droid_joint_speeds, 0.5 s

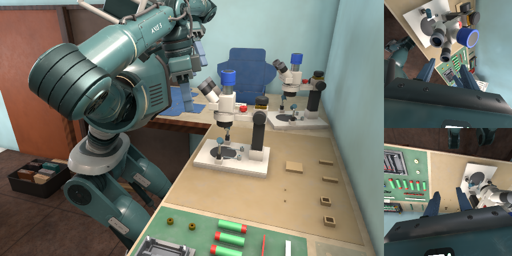R joints 152 66 -102 136 131 -99 64, 252 -228 254, 17 2 -99, -14 99 0, 39. L joints 134 23 -76 125 110 -72 -27, 260 -48 307, 38 -44 -82, 53 -62 58, 60. Torso joints 262. Base. Camera 325 -852 472, -9 91 -41, 100 10 -1

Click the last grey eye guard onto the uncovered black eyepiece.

[0.00, 0.01, 0.00, 0.00, 0.00, 0.00, 0.00, 0.64, 0.00, 0.21, 0.11, -0.21, 0.19, -0.22, -0.36, 0.45, 0.001, 0.000, 0.000, 0.000]
